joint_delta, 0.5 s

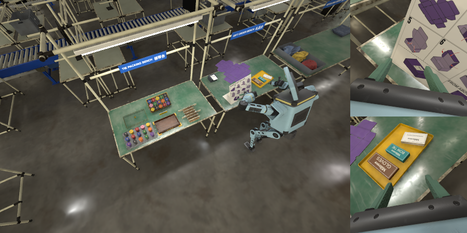R joints 55 38 -33 132 11 -115 67, 488 -299 929, 58 -35 -73, -52 -86 0, 80. L joints 114 55 -102 131 39 -95 110, 496 295 934, 59 36 -72, 52 -85 1, 80. Torso joints 417. Base. Camera -293 1612 2548, 48 -19 -85, -43 -90 -4

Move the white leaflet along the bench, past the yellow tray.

R500500500501500499500500 L500501500501500499500500 B520497501
